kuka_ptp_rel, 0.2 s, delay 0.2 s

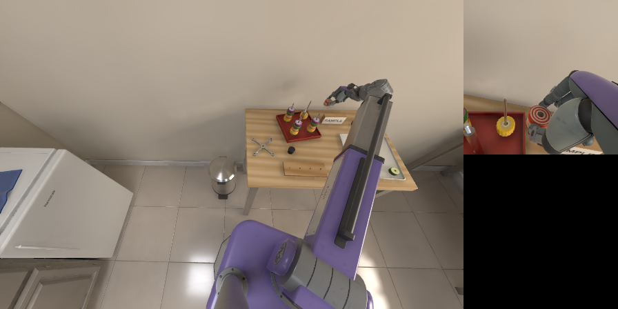R joints 12 92 240 35 -65 -18, 853 -30 202, -6 43 -90, 99 13 0, 4, tips 15 37 122, 15 80 123, 7 33 76, -8 30 69, -17 31 61. Torso joints 706. Base. Camera 21 195 810, 49 19 -85, 36 -93 0

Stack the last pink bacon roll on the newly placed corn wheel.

PTP_REL {A1 -1.65, A2 -0.41, A3 3.8, A4 -0.30, A5 1.10, A6 0.66}
GRIP(0.0)
